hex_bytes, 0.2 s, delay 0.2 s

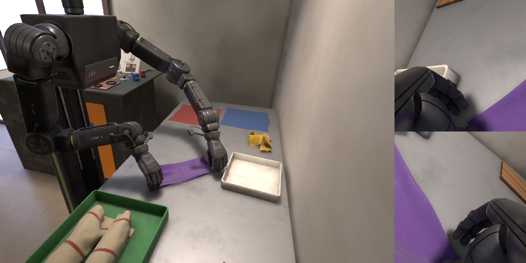R -144 548 623, -3 100 2, 77 3 -64, 26, tips 12 20 104, 18 59 105, 4 59 105, -10 59 103, -23 60 92. L 79 548 714, -3 100 6, -43 -7 90, 23, tips 13 -21 105, 18 -56 105, 3 -57 106, -11 -57 102, -23 -59 92. Base. Camera 1383, 1 48 88, 100 -3 0

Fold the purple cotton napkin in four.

7FF7FD785800800800AC880080080080080080080080080080080080080080080081181077A800800800B89800800800800800800800800800800800800800800800800800800
